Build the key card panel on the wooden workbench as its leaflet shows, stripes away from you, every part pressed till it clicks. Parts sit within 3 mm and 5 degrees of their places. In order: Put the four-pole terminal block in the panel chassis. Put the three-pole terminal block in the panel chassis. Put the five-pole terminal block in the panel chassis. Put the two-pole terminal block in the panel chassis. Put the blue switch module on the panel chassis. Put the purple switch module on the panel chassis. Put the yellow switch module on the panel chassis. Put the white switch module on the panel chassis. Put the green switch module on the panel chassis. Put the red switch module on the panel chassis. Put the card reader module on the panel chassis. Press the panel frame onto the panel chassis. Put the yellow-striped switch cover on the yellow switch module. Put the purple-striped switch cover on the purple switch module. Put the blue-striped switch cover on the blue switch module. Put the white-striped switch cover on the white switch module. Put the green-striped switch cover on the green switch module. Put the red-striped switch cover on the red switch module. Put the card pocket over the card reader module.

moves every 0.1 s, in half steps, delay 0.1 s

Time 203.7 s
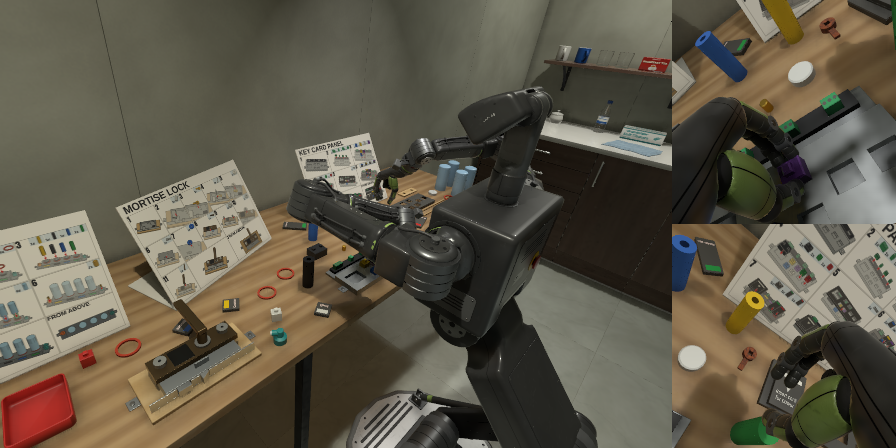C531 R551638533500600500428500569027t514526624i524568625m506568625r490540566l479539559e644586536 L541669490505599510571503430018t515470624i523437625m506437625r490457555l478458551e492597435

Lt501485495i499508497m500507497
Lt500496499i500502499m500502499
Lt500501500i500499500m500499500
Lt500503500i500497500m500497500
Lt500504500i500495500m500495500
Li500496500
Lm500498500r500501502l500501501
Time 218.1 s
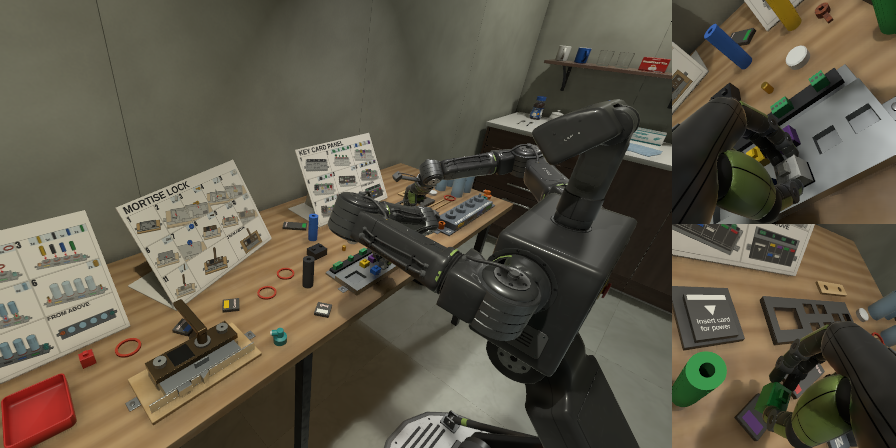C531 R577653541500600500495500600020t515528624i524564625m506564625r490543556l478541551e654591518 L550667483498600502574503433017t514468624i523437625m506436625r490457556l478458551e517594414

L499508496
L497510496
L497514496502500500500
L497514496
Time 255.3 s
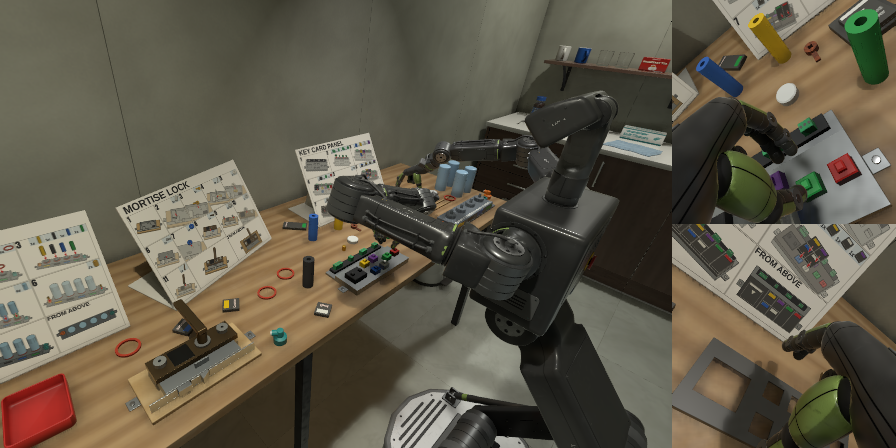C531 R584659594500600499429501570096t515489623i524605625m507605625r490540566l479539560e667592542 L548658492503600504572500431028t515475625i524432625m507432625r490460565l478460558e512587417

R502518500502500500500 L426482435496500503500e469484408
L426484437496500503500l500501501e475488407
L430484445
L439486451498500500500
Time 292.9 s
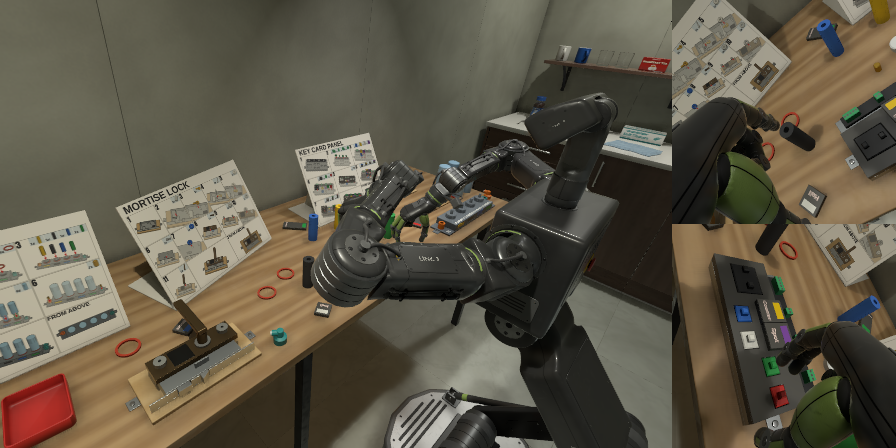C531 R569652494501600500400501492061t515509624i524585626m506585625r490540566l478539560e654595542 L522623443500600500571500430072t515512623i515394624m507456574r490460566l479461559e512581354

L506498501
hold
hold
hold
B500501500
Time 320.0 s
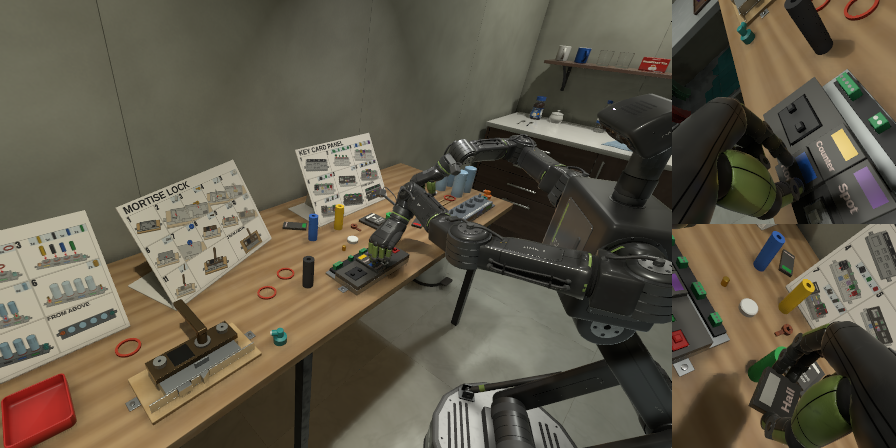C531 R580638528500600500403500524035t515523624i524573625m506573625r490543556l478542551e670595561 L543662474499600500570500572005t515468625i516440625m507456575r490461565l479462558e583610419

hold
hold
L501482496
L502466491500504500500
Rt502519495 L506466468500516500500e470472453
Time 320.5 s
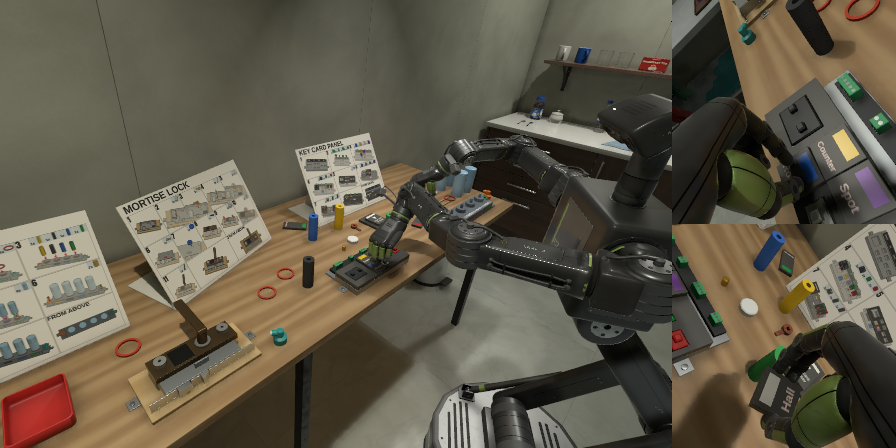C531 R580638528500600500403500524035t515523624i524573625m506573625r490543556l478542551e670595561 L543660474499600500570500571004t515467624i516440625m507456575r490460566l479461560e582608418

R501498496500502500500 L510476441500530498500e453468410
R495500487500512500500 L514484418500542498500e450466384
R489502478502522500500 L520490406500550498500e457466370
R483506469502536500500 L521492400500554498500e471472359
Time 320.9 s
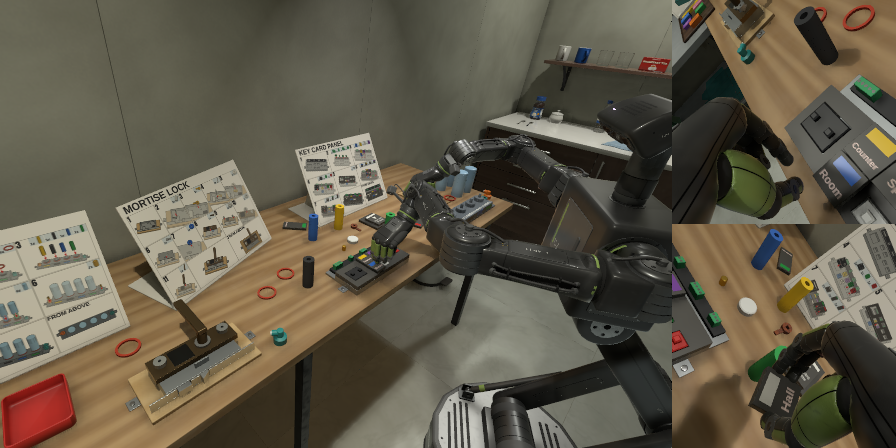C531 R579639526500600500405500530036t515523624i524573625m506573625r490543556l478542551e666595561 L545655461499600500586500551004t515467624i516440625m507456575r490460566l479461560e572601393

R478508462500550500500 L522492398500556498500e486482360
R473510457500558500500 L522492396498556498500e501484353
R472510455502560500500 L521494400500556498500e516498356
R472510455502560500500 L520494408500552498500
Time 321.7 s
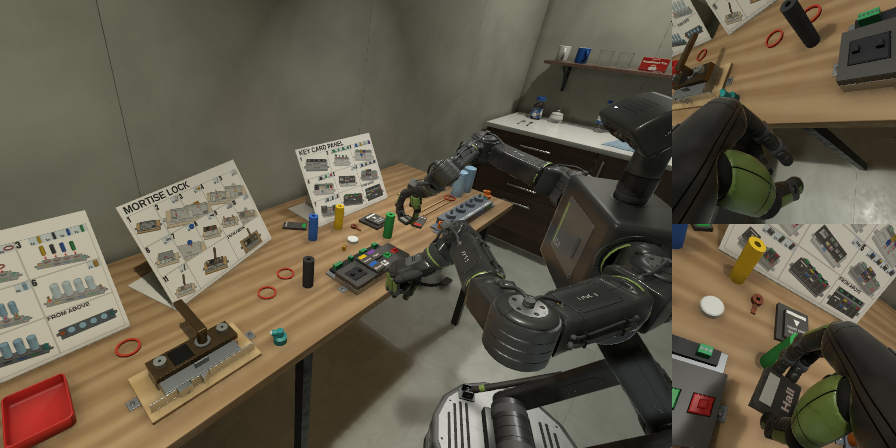C531 R567644507500600500459500591036t515523624i524573625m506573625r490543556l478542551e624589542 L552653422500600500598500480004t515467624i516440625m507456575r490460566l479461560e579598340

R471508457502560500500e430456414 L502496491
R471512457502560500500e439460410
R470510455500560502500e446464407
R472512455500560502500e452476406
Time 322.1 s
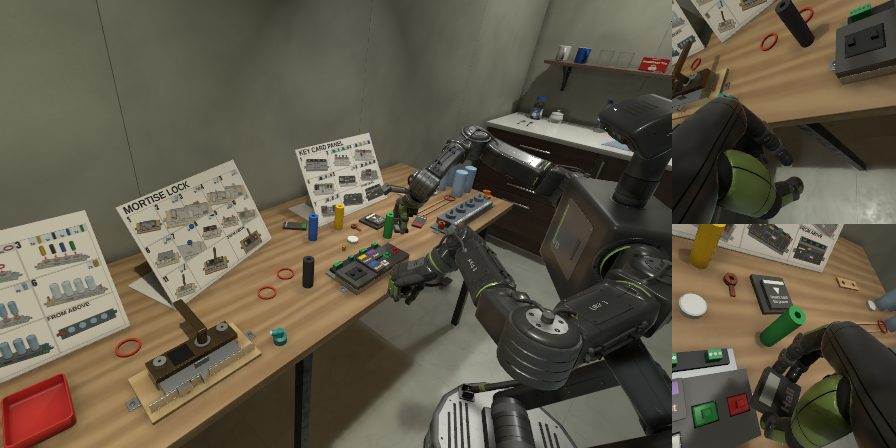C531 R560647497501600500504500600036t515523624i524573625m506573625r490543556l478542551e610580522 L552653420500600500597500476004t515467624i516440625m507456575r490460566l479461560e580598338

R473512457500560500500e457496409
R473514457500558500500e461524418
R473520457500556502500e465546426
R476530462500552502500e469552429
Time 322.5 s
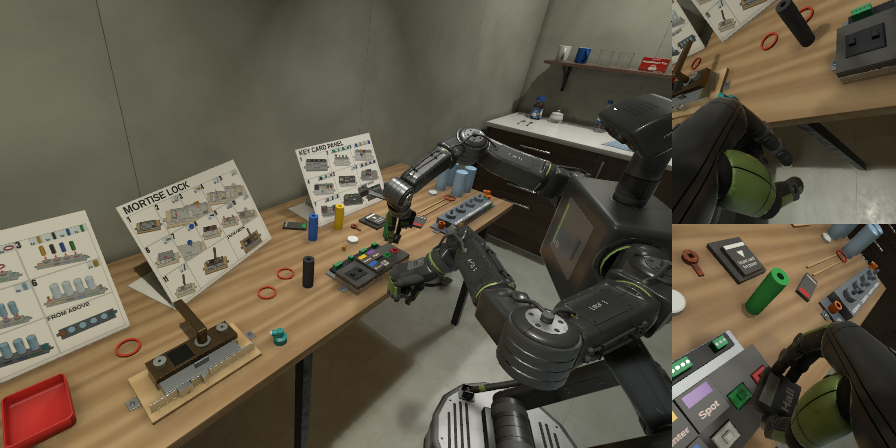C531 R554650487501600500548499588036t515523624i524573625m506573625r490543556l478542551e601584503 L553653420500600500597500476004t515467624i516440625m507456575r490460566l479461560e580598338

R481538469498544502500
R488540482498526502500
R497536496500510500500
R502520502
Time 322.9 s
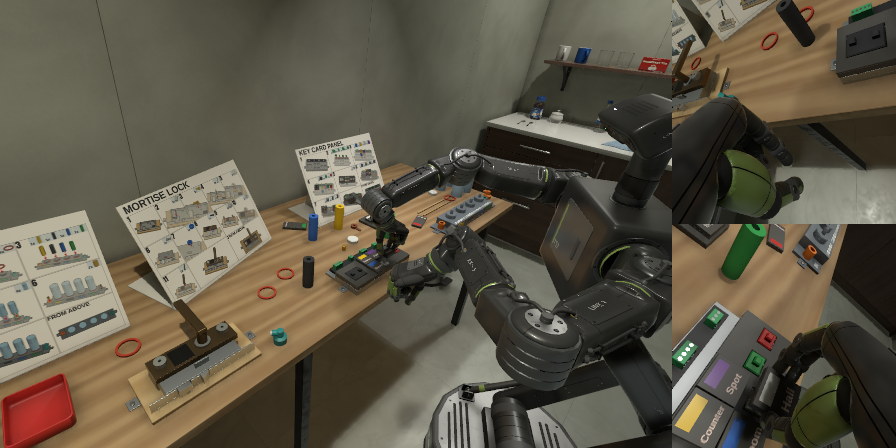C531 R550659481500600500570500572036t515523624i524573625m506573625r490543556l478542551e597593494 L552653420500600500597500476004t515467624i516440625m507456575r490460566l479461560e580598338

hold
R502498502
hold
hold
hold
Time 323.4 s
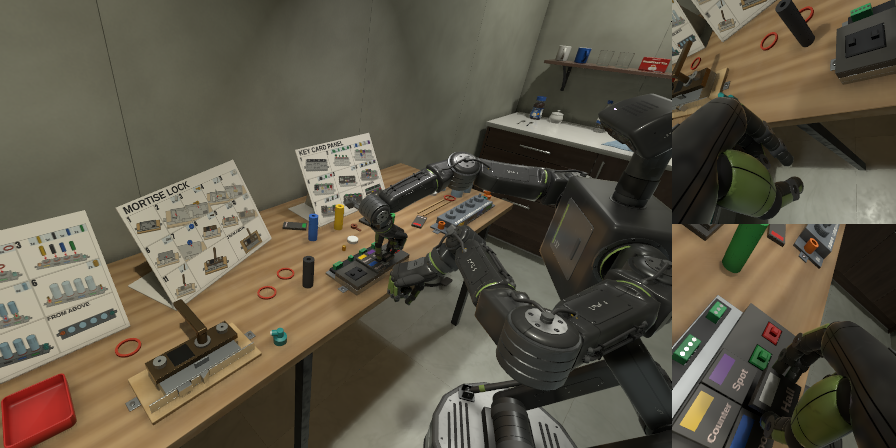C531 R550661481500600500570500571036t515523624i524573625m506573625r490543556l478542551e597594494 L552653420500600500597500476004t515467624i516440625m507456575r490460566l479461560e580598338

L503498504
hold
Rt503519495i498490498
hold
hold
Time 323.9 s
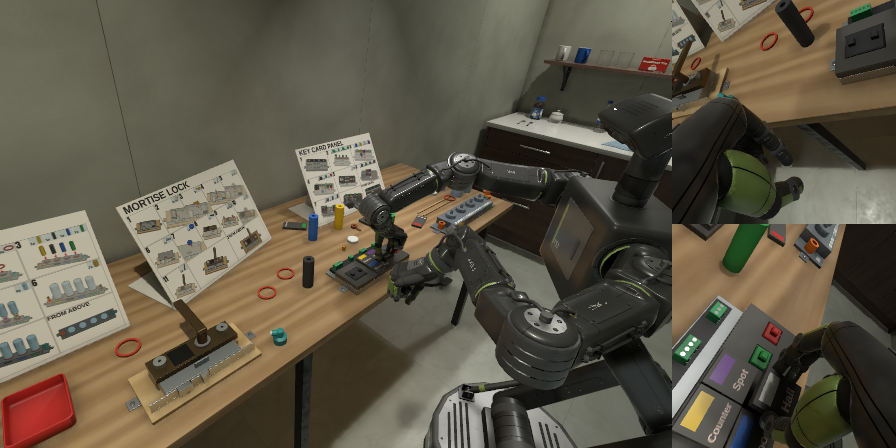C531 R550661481500600500570500572036t516523624i523573625m506573625r490543556l478542551e597594494 L553653420500600500597500476004t515467624i516440625m507456575r490460566l479461560e580598338

R504500501
R507502503502498500500e498512502
R507506505504498499500e498516500
R505510503e499512496
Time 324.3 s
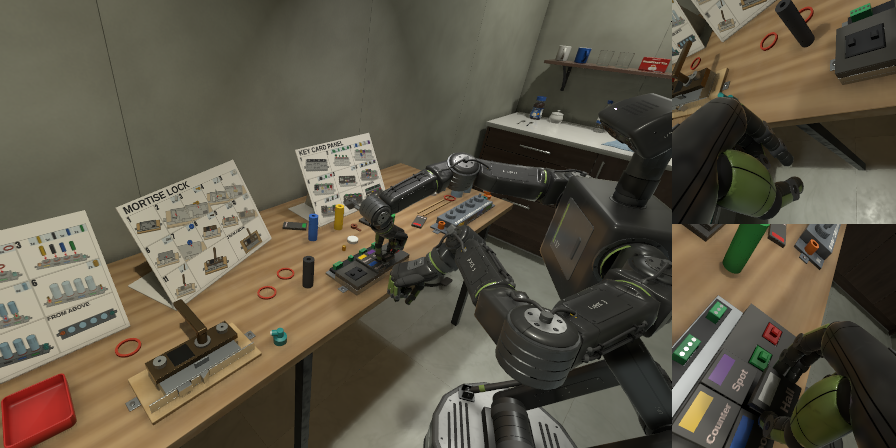C531 R550662482501600502569498572036t516523624i523573625m506573625r490543556l478542551e597595495 L553653420500600500597500476004t515467624i516440625m507456575r490460566l479461560e580598338

R502510502t500519495e500516498
R502506502
R504508501
R502510502
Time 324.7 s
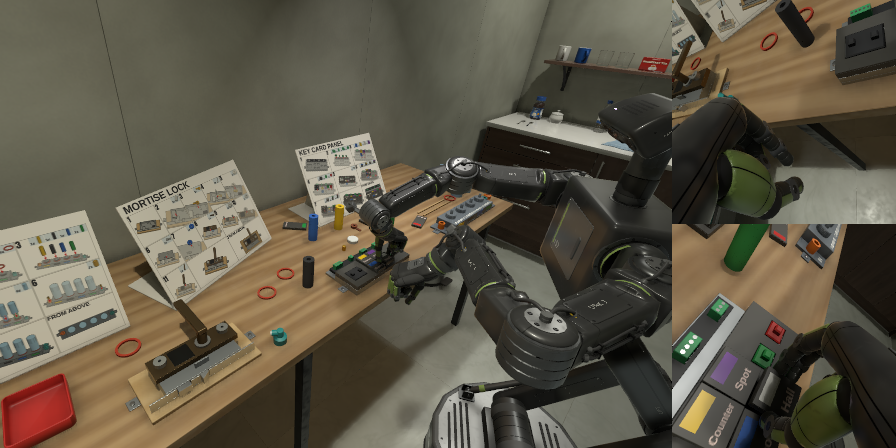C531 R550664482501600502569498572036t516523624i523573625m506573625r490543556l478542551e597597495 L553653420500600500597500476004t515467624i516440625m507456575r490460566l479461560e580598338

R502498502
hold
hold
hold
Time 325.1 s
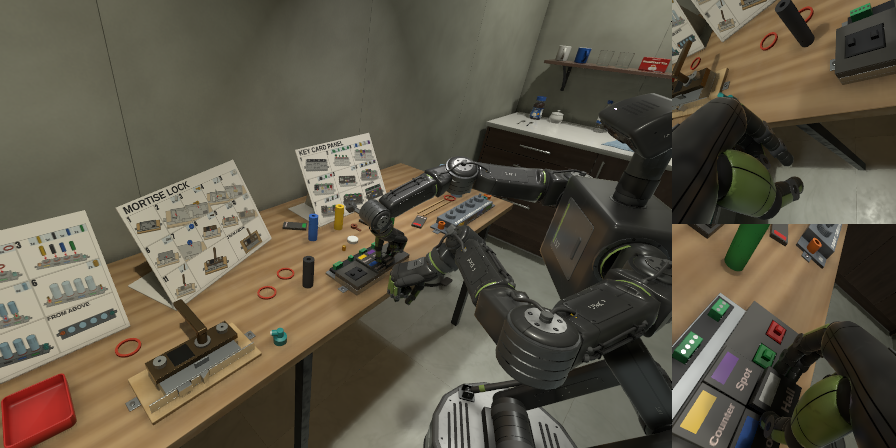C531 R550664482501600502569498572035t515523624i523573625m506573625r490543556l478542551e597598495 L553653420500600500597500476004t515467624i516440625m507456575r490460566l479461560e580598338

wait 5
Rt500510498i500495499m500495499
Rt499500500i500499500m500499500
Rt500498500i500502500m500502500
Rt500496500i500504500m500504500
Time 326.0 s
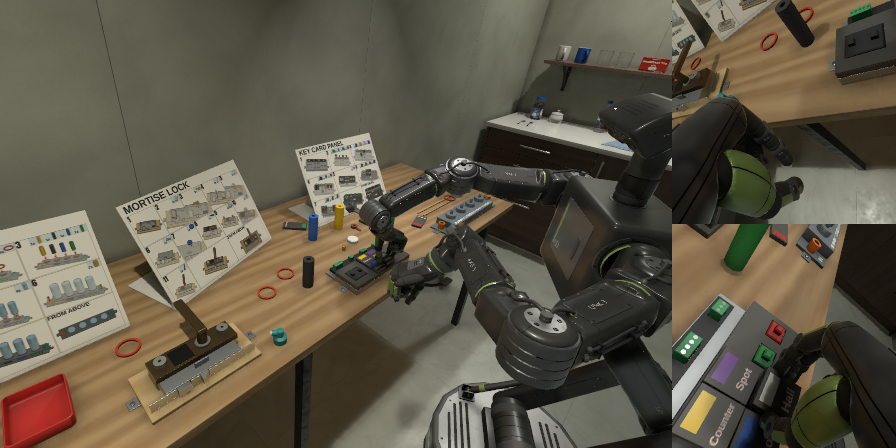C531 R550664482501600502569498572038t515521624i523574625m506574625r490543556l478542551e597598495 L553653420500600500597500476004t515467624i516440625m507456575r490460566l479461560e580598338

hold
hold
hold
hold
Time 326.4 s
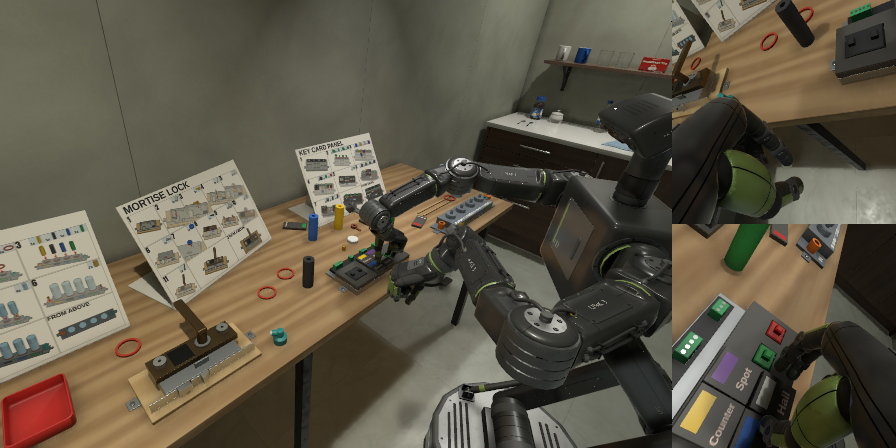C531 R550664482501600502569498572044t515518624i523578625m506577625r490543556l478542551e597598495 L553653420500600500597500476004t515467624i516440625m507456575r490460566l479461560e580598338

Rt500498500m500499500
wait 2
R502494502t501499500
R502490502
R504488501t500499500m500501500r500498502l500499501
R504490501t499505500i500494500m500494500r500497510l501497508
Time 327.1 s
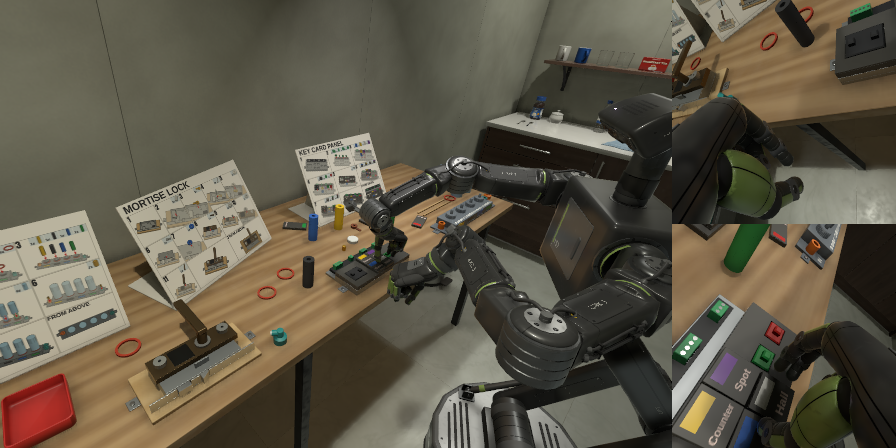C531 R550662482501600502569498572045t516517624i523578625m506577625r490542556l478541551e597597495 L553653420500600500597500476004t515467624i516440625m507456575r490460566l479461560e580598338

R502492502t499511500i500488500m500488500r500498510
Rt500511500i500488500m500488500
R502498502498500500500t500510500i500488500m500489500
Rt500507500i500495500m500495500
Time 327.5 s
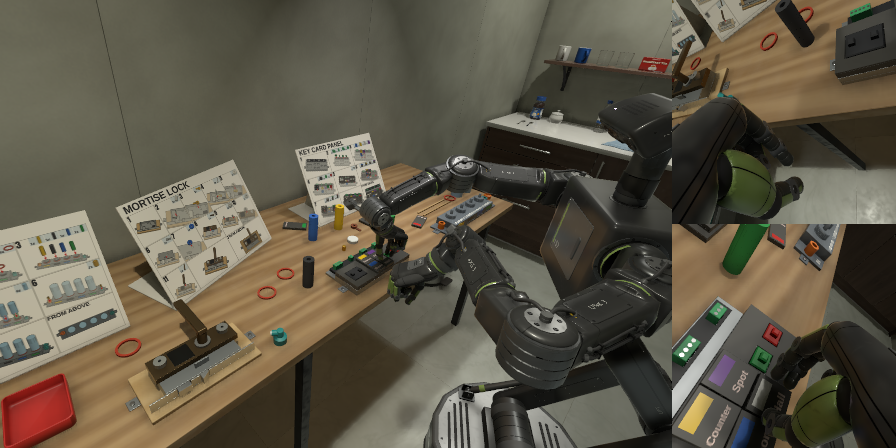C531 R550662482501600501569498572021t515528624i524564626m506564625r490540566l479539559e597596495 L553653420500600500597500476004t515467624i516440625m507456575r490460566l479461560e580598338

R502498502t500502501i500496500m500497500
R502498502498500502500t500502501m500499500
Rt500501500i500498500m500498500
R502498502t501507498i500496499m500496499r500500498l500501499
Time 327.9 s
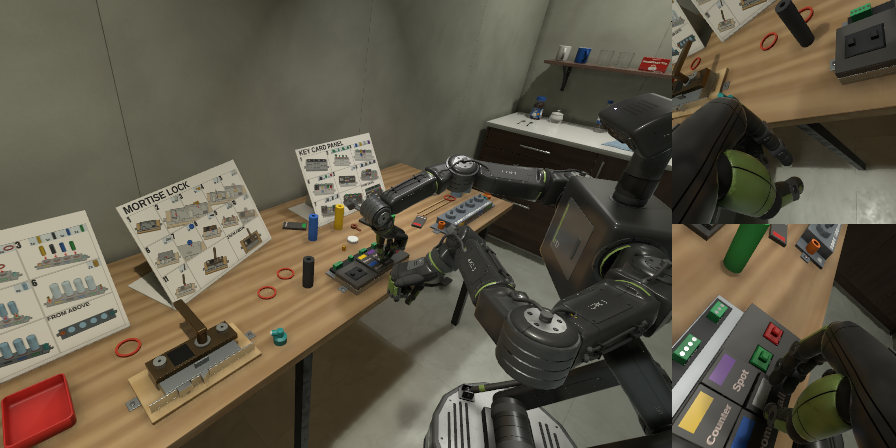C531 R550662482500600501569500572013t515532625i524560626m506561625r490540566l479539559e597596496 L553653420500600500597500476004t515467624i516440625m507456575r490460566l479461560e580598338

Rt500501500i501500500m500499500r500500501l500500501
Ri500501500m500501500r500500501l500500501
Rr500500501
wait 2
R502502502
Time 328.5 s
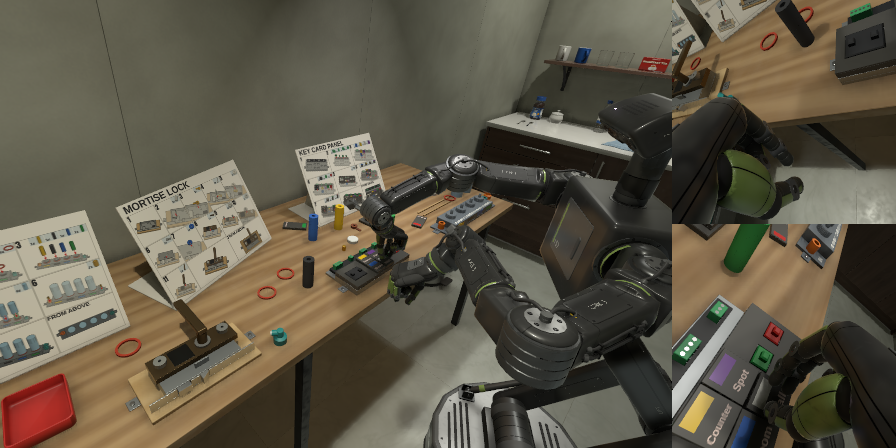C531 R550662481500600501569500572012t515533625i524560625m506560625r490540566l479539560e597596496 L553653420500600500597500476004t515467624i516440625m507456575r490460566l479461560e580598338

R502508502498500498500
R502510502
R502510502
R502510502
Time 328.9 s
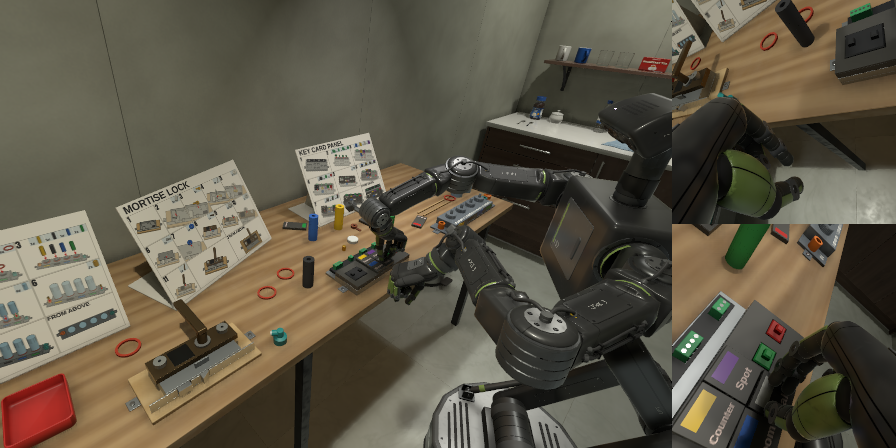C531 R550663482500600500569500572012t515533625i524560625m506560625r490540566l479539560e597597496 L553653420500600500597500476004t515467624i516440625m507456575r490460566l479461560e580598338

R502514502
R502518500t500501499
R504522499
R504526499
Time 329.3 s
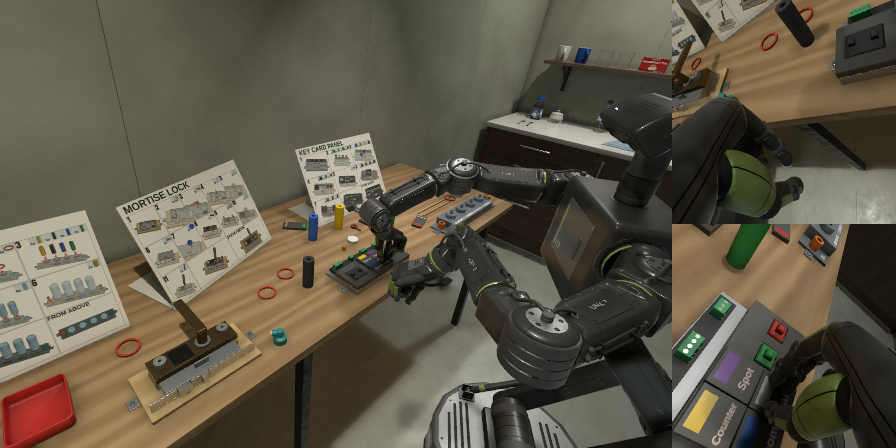C531 R550664482500600500569500572012t515533624i524560625m506560625r490540566l479539560e597598495 L553653420500600500597500476004t515467624i516440625m507456575r490460566l479461560e580598338

R504530499
R500500502500500500500t500502500
R502500500t501506499i500498500m500498500r500500498l500501498
Rt501508498i499496499m500497499r500500497l501500497
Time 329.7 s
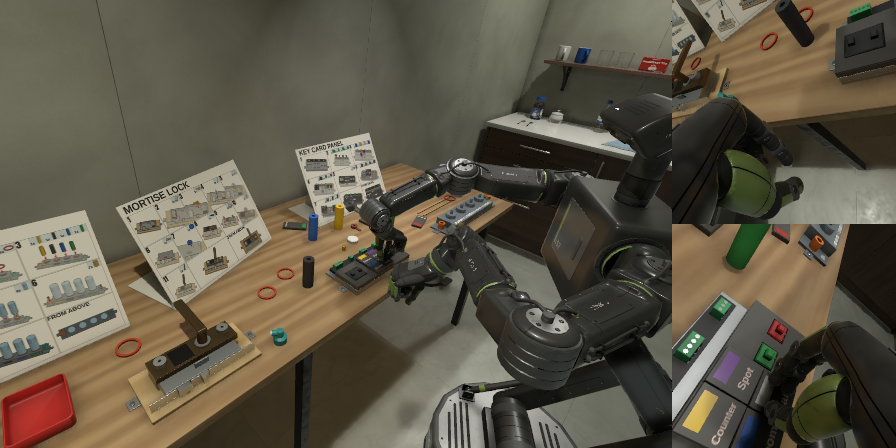C531 R549664482500600501569500572011t515534624i524560625m506560625r490540566l479539559e597598495 L552653420500600500597500476004t515467624i516440625m507456575r490460566l479461560e580598338

Rm500496499r500500497l501500497
R504500501498500500500t500505499r500500497l501501497
Rr500500497l501500497
R504498499t499493502i501503501m500504501r500500502l500500503
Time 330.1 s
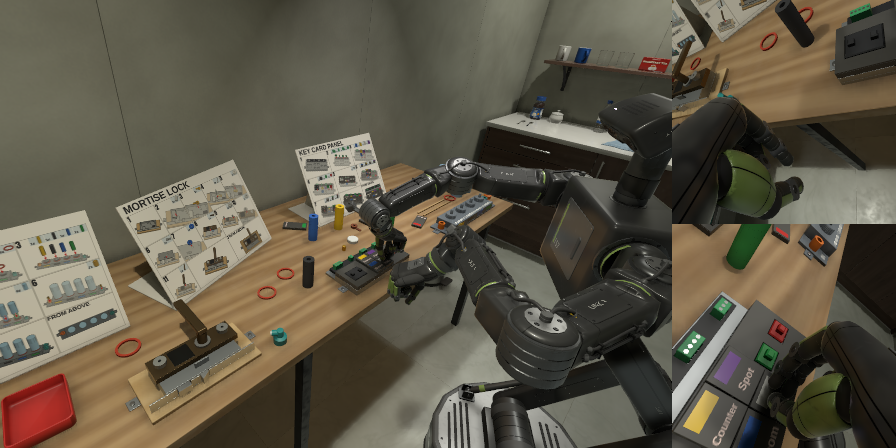C531 R550664482500600500570500572000t516542622i523557625m506556624r490540562l479540555e597598496 L553653420500600500597500476004t515467624i516440625m507456575r490460566l479461560e580598338

R504490499t499492502r500500502
R504484499i501504501r500500502
R502486502r500500502
R502492502i500500499
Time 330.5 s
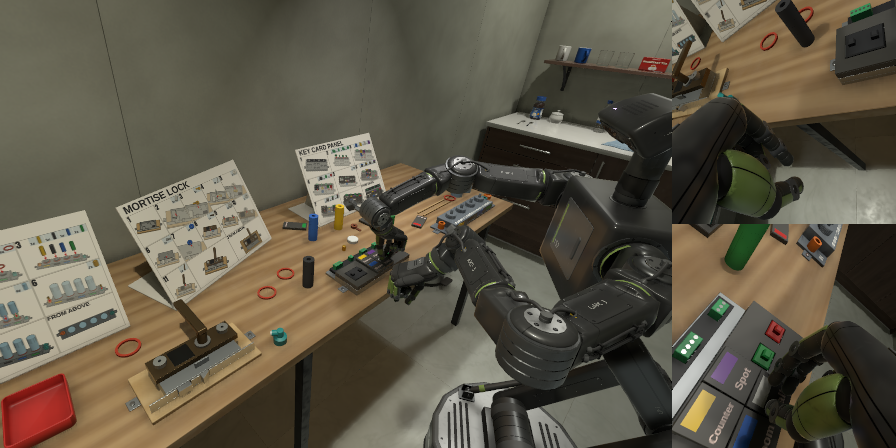C531 R550662481500600500569500572012t515534624i524561626m506560625r490540564l479539559e597597496 L553653420500600500597500476004t515467624i516440625m507456575r490460566l479461560e580598338

Ri500499500
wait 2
Lt500505501i500495501m499500503
Lt500518503i500485503m499497520
Lt500529502i502469502m498476542
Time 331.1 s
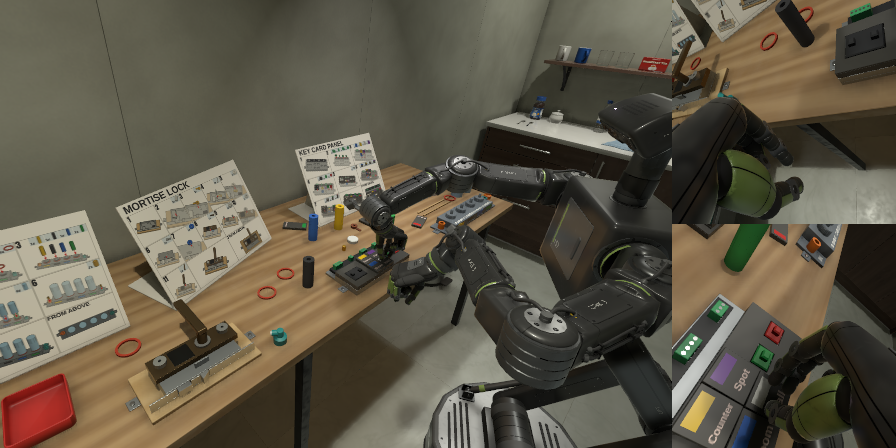C531 R550662481500600500570500572011t515534624i524560626m506560625r490540566l479539559e597597496 L553653420500600500597500476008t515469625i516437626m506456577r490460566l479461560e580598338

Lt500538498i506464499m499451545
Lt500528496i506478498m501442527
Lt500517496i506485496
Li503493498
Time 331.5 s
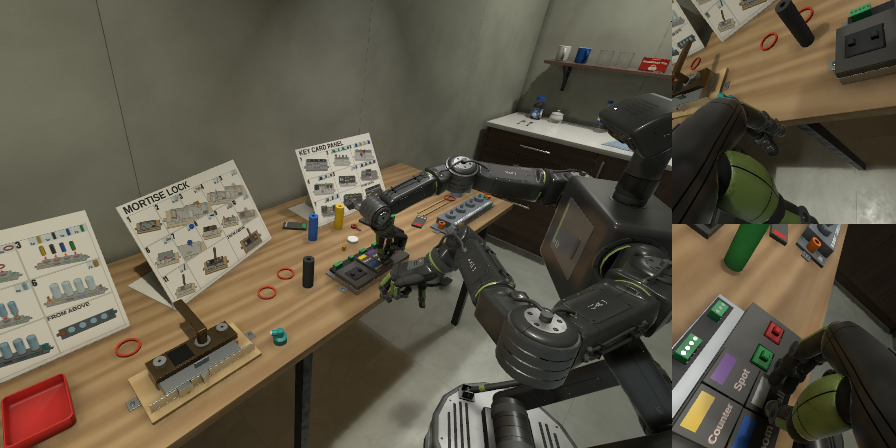C531 R550662481500600500570500572011t515534624i524560626m506560625r490540566l479539559e597597496 L553653420500600500597500476091t515508624i521402626m505403626r490460566l479461560e580598338

hold
hold
Lm500499500
hold
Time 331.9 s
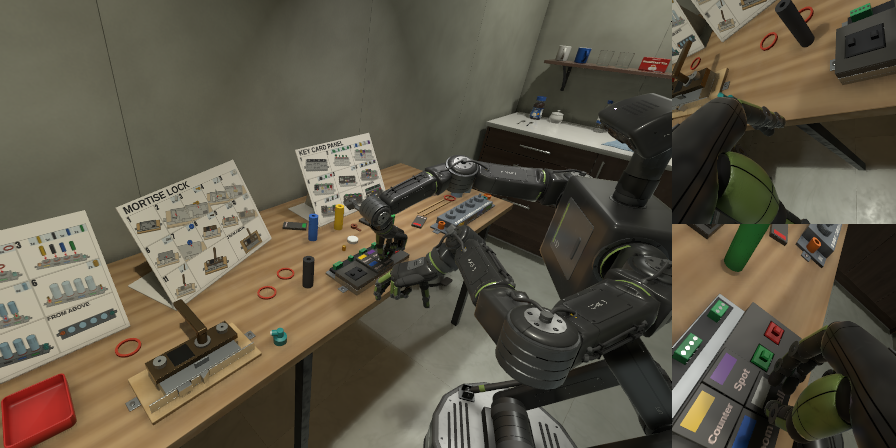C531 R550662481500600500570500572011t515534624i524560626m506560625r490540566l479539559e597597496 L553653420500600500597500476096t515512623i524394624m506394625r490460566l479461560e580598338

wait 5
R505482503500498500500t500489500i500511500m500511500e499480496 L502480502t500499501i500501500m500501500
R505466505500494500500t500479500i500520500m500521500e505464503 L502462502
R513462516498480500500i500518500e510460529 L502446502
R522470530498462498500m500510500e517460552 L502440502
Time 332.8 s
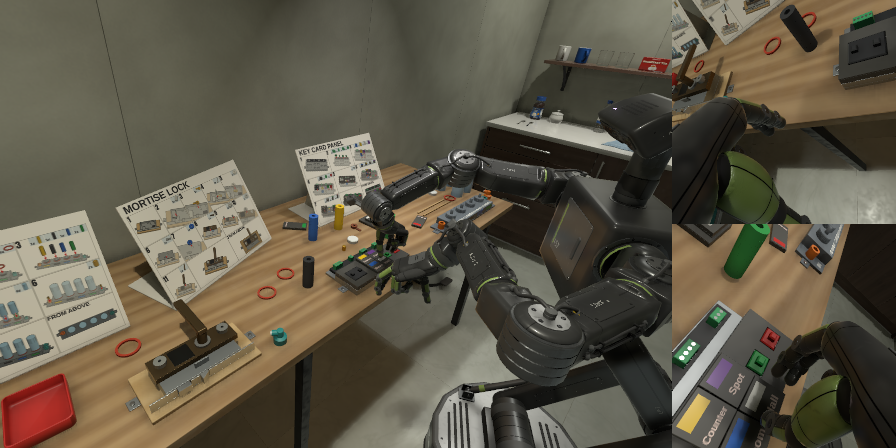C531 R551657483500600500564500577046t515517624i524578626m506578625r490540566l479539559e598590499 L552646420500600500597500476096t515512623i524396624m506394625r490460566l479461560e580595338

R527476542500450500500e523456563 L502448502
R530478547500444500500 L502462502
R532478547500440498500 L502482502
R532478547500440500500
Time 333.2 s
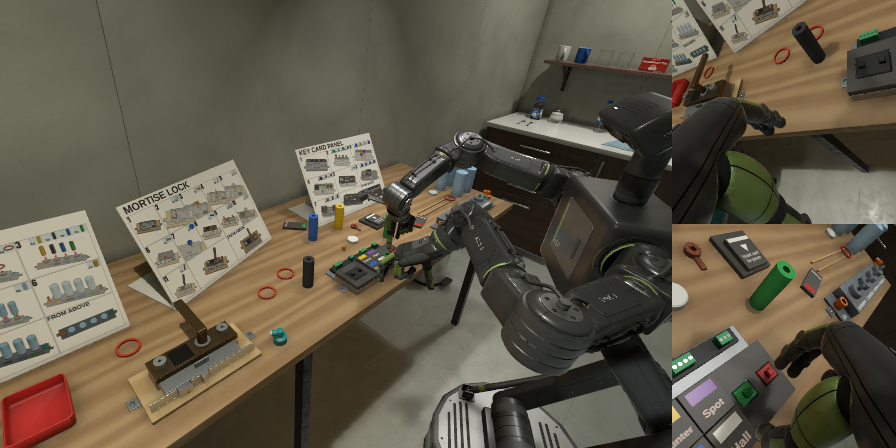C531 R557652492500600500527500596053t515513624i524581626m506581625r490540566l479539559e605581515 L553638421500600500597500476096t515511623i524395624m506394625r490460566l479461560e580591338

R532478547500440500500 L502496500
R532480547500440500500e555468570
R534480546500440500500e561476571
R534480546500440498500e568492576
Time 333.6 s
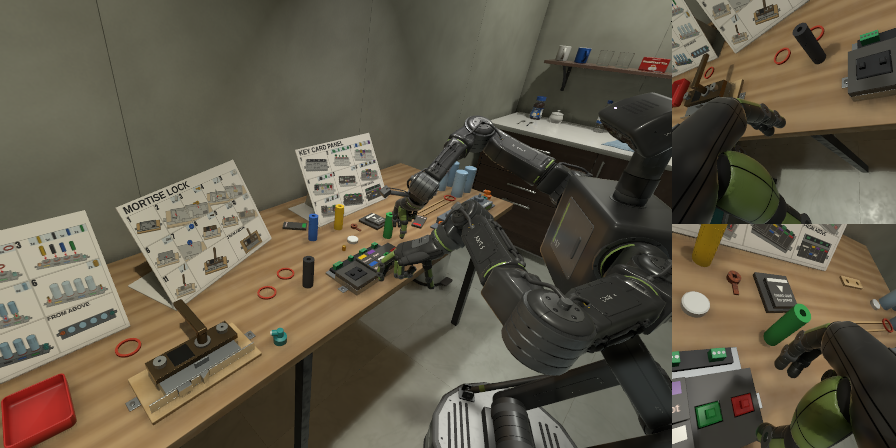C531 R563647503500600500480500598053t515513624i524581626m506581625r490540566l479539559e618574531 L553638420500600500597500476096t515511623i524395624m506394625r490460566l479461560e580591338

R532482547500440498500e577498576
R530482547498438500500e586500572 L502498502
R531480545498440500500
R531480545500440500500
